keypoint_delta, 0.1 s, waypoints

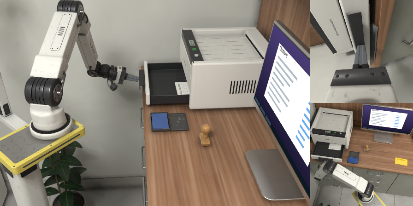R -87 753 1325, 95 31 6, -31 95 -2, 0. Camera 811, 0 55 83, 100 0 0

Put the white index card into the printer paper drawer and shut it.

R591496505500504501495512501
